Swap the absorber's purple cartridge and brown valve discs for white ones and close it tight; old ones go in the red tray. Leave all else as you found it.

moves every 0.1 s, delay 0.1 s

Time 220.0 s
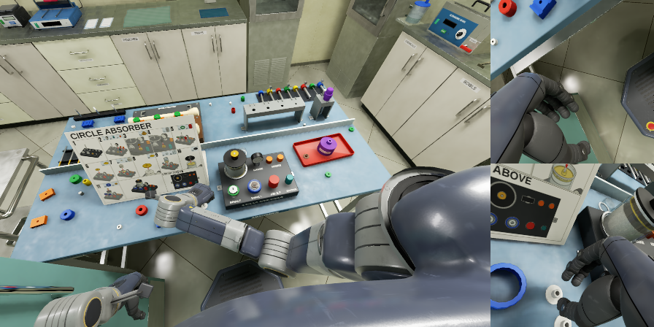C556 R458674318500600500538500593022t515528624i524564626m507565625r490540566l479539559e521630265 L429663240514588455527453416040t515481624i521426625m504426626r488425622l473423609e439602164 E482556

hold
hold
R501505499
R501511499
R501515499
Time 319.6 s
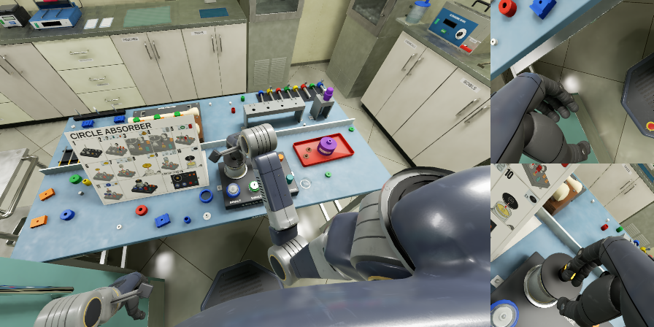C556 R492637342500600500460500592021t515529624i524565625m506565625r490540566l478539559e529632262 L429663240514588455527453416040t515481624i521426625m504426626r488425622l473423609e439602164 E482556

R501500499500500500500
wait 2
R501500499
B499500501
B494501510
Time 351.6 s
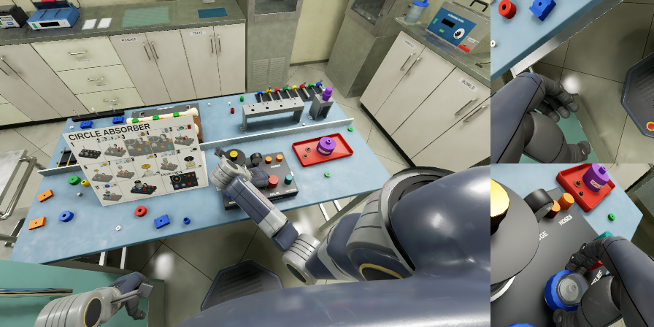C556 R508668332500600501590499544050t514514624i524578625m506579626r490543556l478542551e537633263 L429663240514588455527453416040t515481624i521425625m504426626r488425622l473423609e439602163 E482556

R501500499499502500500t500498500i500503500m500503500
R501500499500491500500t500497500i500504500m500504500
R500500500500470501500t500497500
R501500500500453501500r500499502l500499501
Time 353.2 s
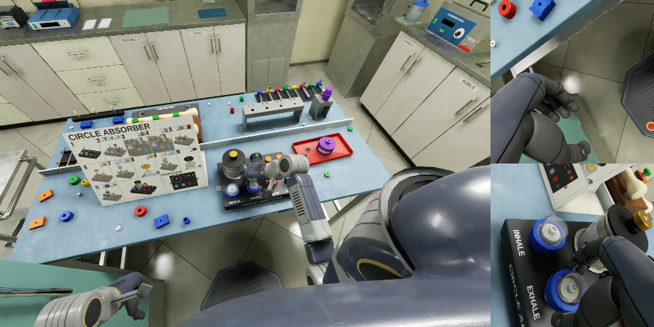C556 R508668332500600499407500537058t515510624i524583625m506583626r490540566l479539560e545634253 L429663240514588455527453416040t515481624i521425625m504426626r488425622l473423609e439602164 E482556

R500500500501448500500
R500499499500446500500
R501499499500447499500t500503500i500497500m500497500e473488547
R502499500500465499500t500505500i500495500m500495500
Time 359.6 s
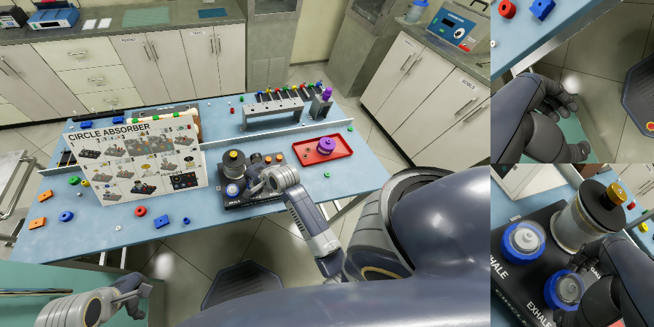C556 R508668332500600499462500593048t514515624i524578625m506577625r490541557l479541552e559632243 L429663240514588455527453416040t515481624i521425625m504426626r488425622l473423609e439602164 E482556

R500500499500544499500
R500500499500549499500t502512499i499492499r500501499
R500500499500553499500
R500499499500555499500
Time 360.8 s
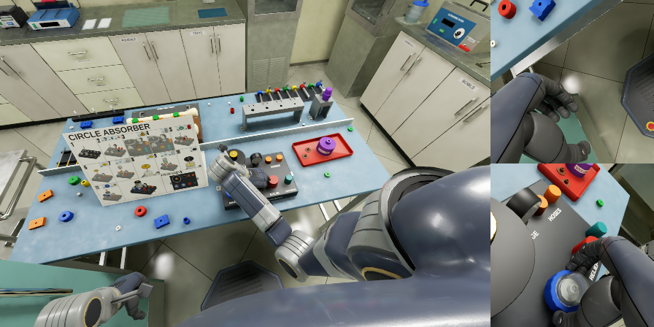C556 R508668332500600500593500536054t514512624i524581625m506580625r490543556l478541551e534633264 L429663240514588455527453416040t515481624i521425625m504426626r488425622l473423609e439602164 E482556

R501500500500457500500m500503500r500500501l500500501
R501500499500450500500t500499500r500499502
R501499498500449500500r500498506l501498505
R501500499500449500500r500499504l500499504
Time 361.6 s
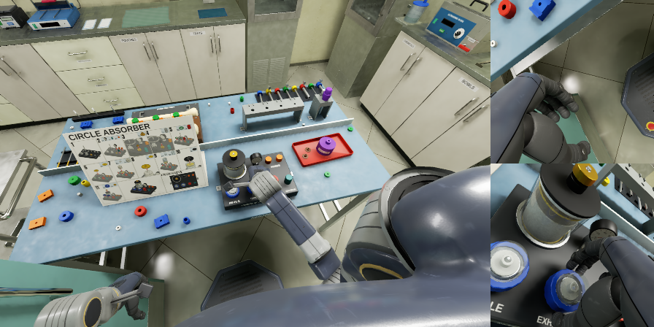C556 R508668332500600499479501598057t515510624i524583625m506583625r490541563l478540557e559632244 L429663240514588455527453416040t515481624i521425625m504426626r488425622l473423609e439602164 E482556

R501499500500458501500r500500502l500500502
R501500500500459500500r500500502
R500500500501458500500r500500502
R499500500500457501500l501499501
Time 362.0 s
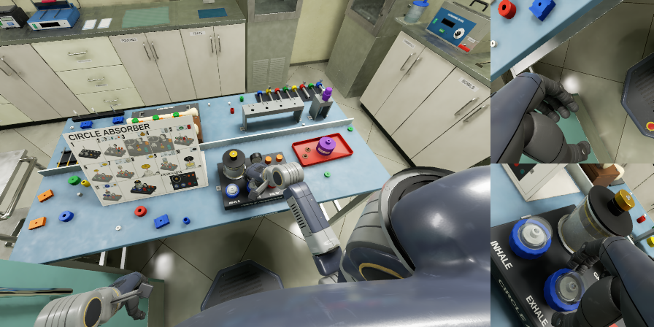C556 R509668332501600500426501567057t515510624i524583625m506583625r490541565l478540559e554633246 L429663240514588455527453416040t515481624i521425625m504426626r488425622l473423609e439602164 E482556

R500500500500453500500
R500500499500450500500
R500500499500449500500e453496546
R500499500500451500500
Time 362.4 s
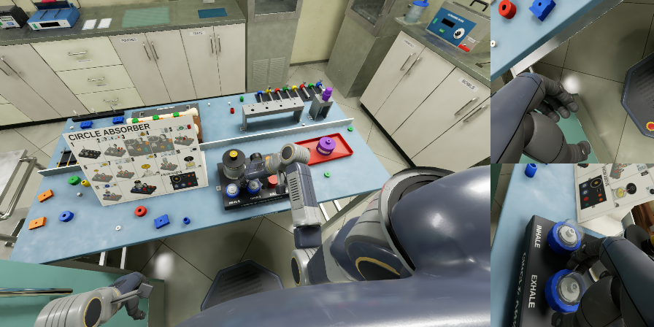C556 R509668332500600500400500501057t515510624i524583625m506583625r490541566l479539560e536633262 L429663240514588455527453416040t515481624i521425625m504426626r488425622l473423609e439602164 E482556

R500499499500464500500
R502499499500478499500
R502499499500485499500
R501499499500487500500
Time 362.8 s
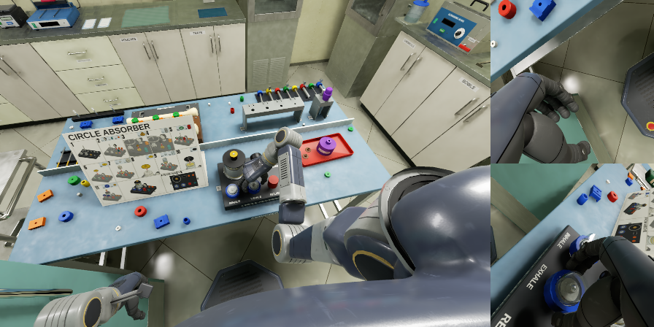C556 R509668332500600500408500461057t515510624i524583625m506583625r490541566l479539560e529631272 L429663240514588455527453416040t515481624i521425625m504426626r488425622l473423609e439602163 E482556

R500500499500487500500
R500500500500487500500
R500499500500487500500e507498511
R501500500500490500500t500505500i500495500m500495500e515501509
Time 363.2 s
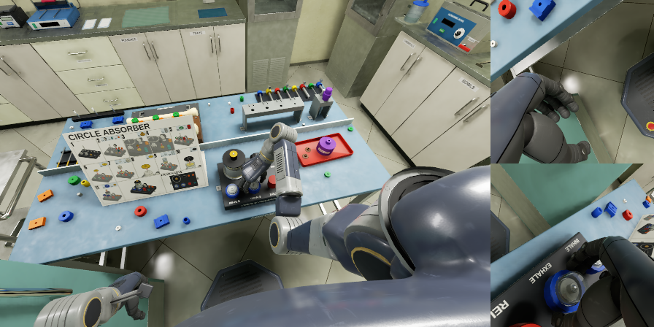C556 R508668332500600500418500443057t515510624i524583625m506583625r490541566l479539560e530630277 L429663240514588455527453416040t515481624i521425625m504426626r488425622l473423609e439602164 E482556

hold
R501500498500501500500t500505500i500495500m500495500
Rt500499500i500500501m500499500
R501500499500512500500t501505500i500498500m500498499l500500499
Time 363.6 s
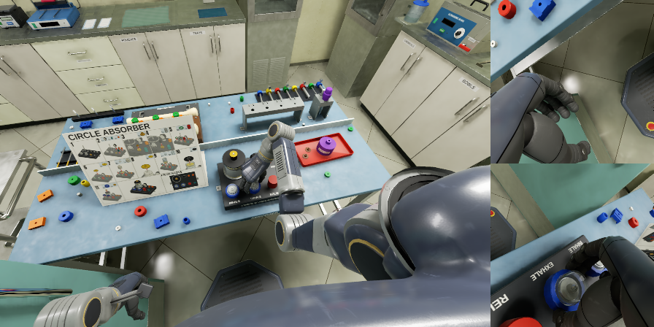C556 R508668332500600500419500441051t514513624i524580626m506579626r490541566l479539560e532630277 L429663240514588455527453416040t515481624i521425625m504426626r488425622l473423609e439602163 E482556

R501500499500531500500t501510499i500496500m500496499r500500497l500500498
R501500499500544500500t502514498i499494499m500493498l501500497
R501499498500549500500i499494499m500494499r500500497
R501499498500550500500t502513498i499492499m500492499r500500497l501501497
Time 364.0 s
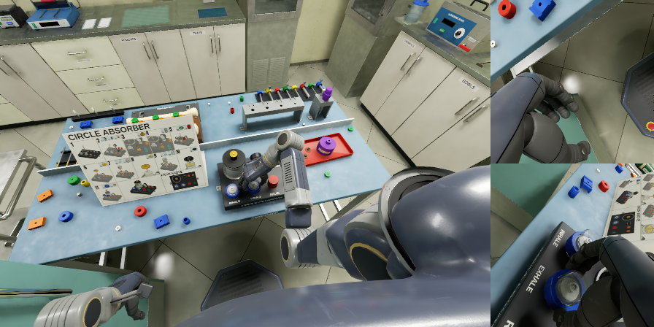C556 R508668332500600500400500495049t514515624i524579625m506579625r490541563l479539557e538633263 L429663240514588455527453416040t515481624i521425625m504426626r488425622l473423609e439602163 E482556

R500500499500550500500
R500500499501549500500r500500497l500500498
R501499499501547500500i499493499r500500497l500500498
R501499499501544500500
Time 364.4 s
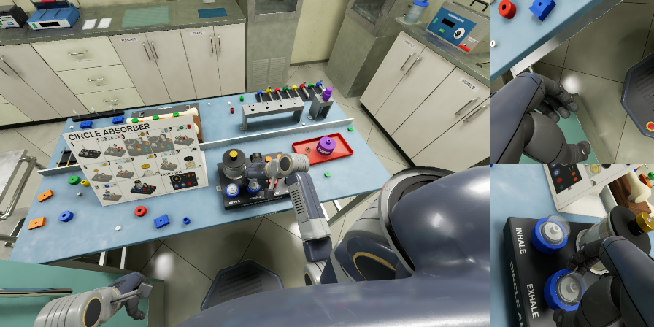C556 R509668332500600499423501563048t514515624i524579625m506578625r490540559l479540554e551633246 L429663240514588455527453416040t515481624i521425625m504426626r488425622l473423609e439602164 E482556

R500500499501543500500r500501497l500501498
R500500499500542500500
R500499499500542500500
R500499499500543500500r499501499l500501499
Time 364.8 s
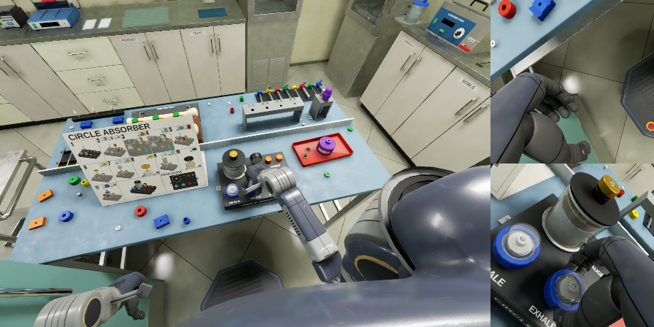C556 R508668332500600499475500597048t515515624i524579625m506578625r490541557l479541552e557632242 L429663240514588455527453416040t515481624i521425625m504426626r488425622l473423609e439602164 E482556

R500500499500545500500
R500500500500548500500
R500499500500550500500
R500499500500551499500
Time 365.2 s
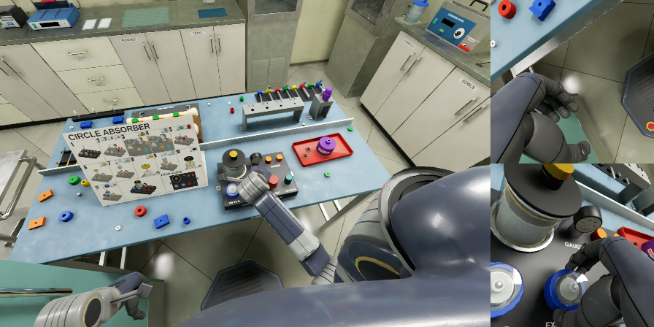C556 R508668332499600500544500590048t515515624i524578625m506578625r490542556l478541551e550634252 L429663240514588455527453416040t515481624i521425625m504426626r488425622l473423609e439602164 E482556

R500499500499551499500
R500499500499550500500
R500499500500541500500t501508499i499496499m500497499
R500499500500523500500t500501500i500499500m500499500
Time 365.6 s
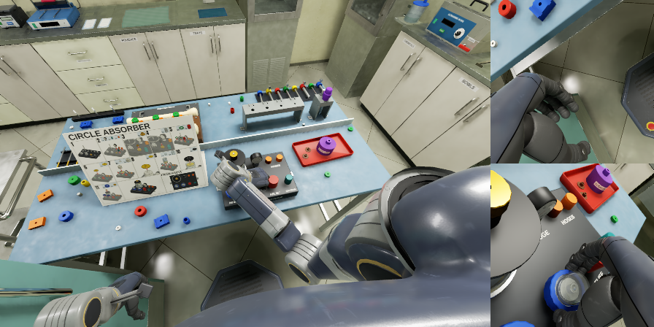C556 R509668332500600501591499540049t514514624i524578625m506578625r490542556l478541551e537633265 L429663240514588455527453416040t515481624i521425625m504426626r488425622l473423609e439602164 E482556

Rt501499500i500502500m500501500
Rt501498500i500503500m500503500
Rt501497500i500504500m500504500
Rt501497500
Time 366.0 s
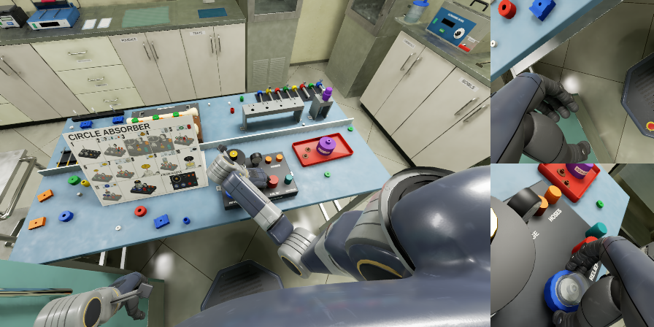C556 R508668332500600501594500534054t514512624i524581625m506581626r490542556l478541551e535633266 L429663240514588455527453416040t515481624i521425625m504426626r488425622l473423609e439602164 E482556

Rm500502500r500499502l500499501
Rr500500503
Rr500500503l500500501
R501500499m500501500r500500502l501500502
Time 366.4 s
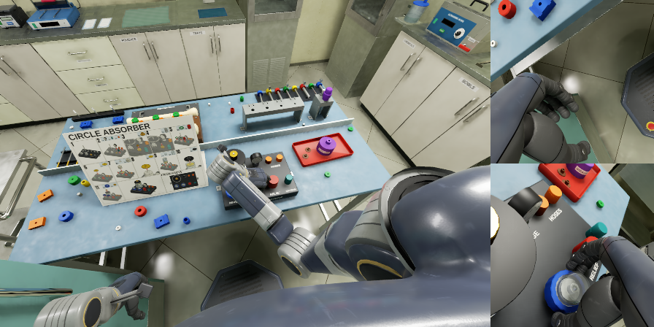C556 R508668332500600500594500534058t515510624i524583625m506583626r490542559l478541552e535633266 L429663240514588455527453416040t515481624i521425625m504426626r488425622l473423609e439602164 E482556

hold
Rr500499501
R501500499500501500500l500500501
Rl500499501
R501500499500498500500
R501500499500481501500m500501499
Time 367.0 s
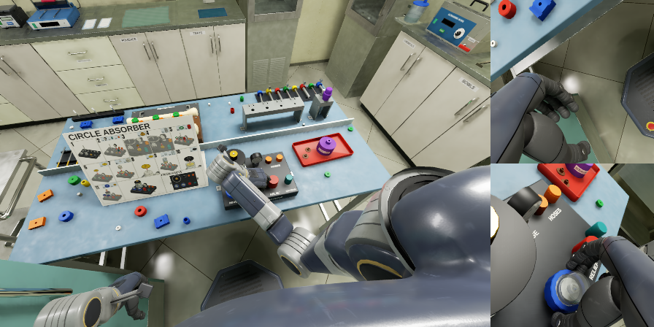C556 R508668332501600500594499534058t515510624i524583625m506583626r490541561l478540555e535633266 L429663240514588455527453416040t515481624i521425625m504426626r488425622l473423609e439602164 E482556

R501500499500462501500
R502499499500453500500r500500502l501500501
R502499499500451500500l501500502
R501500499500450500500t500501500m500500501r500500502
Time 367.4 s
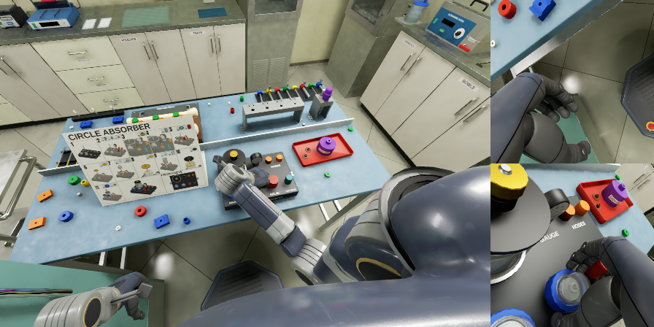C556 R508668332500600499562500579059t515510624i524583625m506584625r490540562l478540555e548634254 L429663240514588455527453416040t515481624i521425625m504426626r488425622l473423609e439602164 E482556

R500500499500451501500r500500502l500500502
R500499500501452501500r500500502
R501499500501454501500m500499500r500500502l500500502
R501500500500456500500r500500502
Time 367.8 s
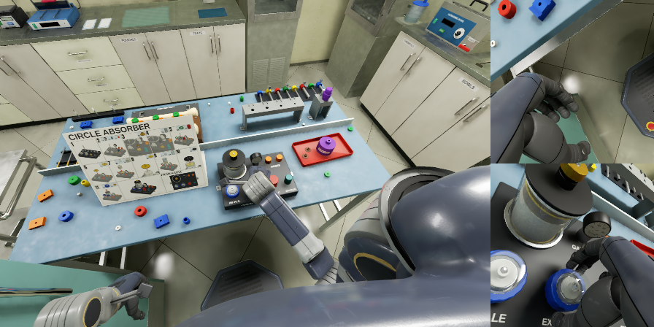C556 R508668332500600499493501600058t515510624i524583625m506584626r490540564l478539558e556632242 L429663240514588455527453416040t515481624i521425625m504426626r488425622l473423609e439602164 E482556

R501500500500458500500e501499498
R501500500501459501500l501500501
R500499500500458501500
R500500500500456500500
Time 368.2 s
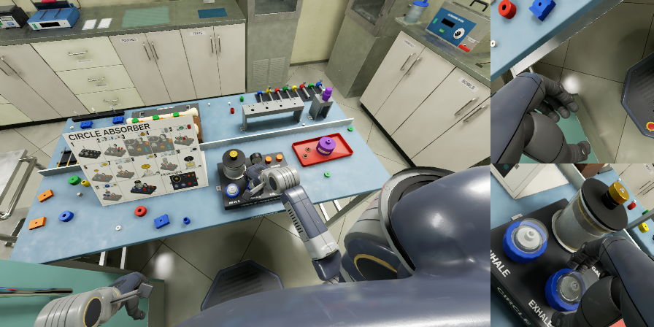C556 R508669332500600500436501577058t515510624i524583625m506583625r490540566l479539559e553633244 L429663240514588455527453416040t515481624i521425625m504426626r488425622l473423609e439602164 E482556

R500500500500453500500
R500500500500451500500
R500499500500450501500
R500499500500450501500
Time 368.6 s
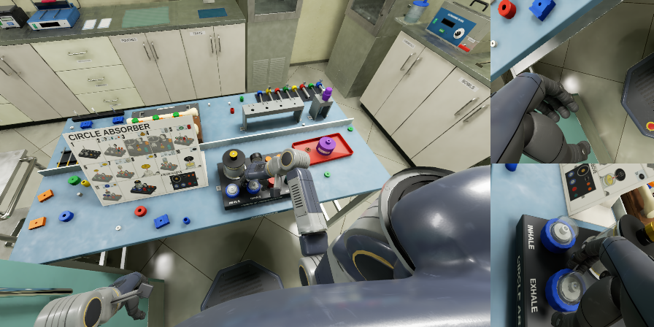C556 R508669332500600500401500516058t515511624i524583625m506583625r490540566l479539559e540634260 L429663240514588455527453416040t515481624i521425625m504426626r488425622l473423609e439602164 E482556

R500499499500450500500
R501499499500454499500t500505500i500496500m500496500
R502499499500472499500t500506500i500495500m500495500
R501500499500492500500i500495500m500495500
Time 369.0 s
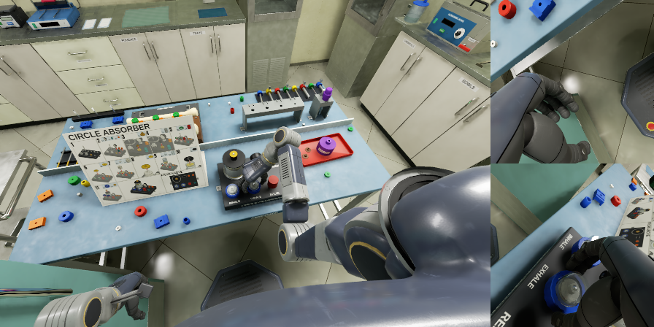C556 R508668332500600500413500450053t515513624i524581625m506581626r490540566l479539559e533631275 L429663240514588455527453416040t515481624i521425625m504426626r488425622l473423609e439602163 E482556

R501500499500501500500t500499500i500499500m500495500
R501500499500506500500t500503500i500499500m500499500
R501500499500524499500t500509500i499497500m500497499r500500498l500500498
R500500499500544499500t501514498i499494499m500495498r500500497
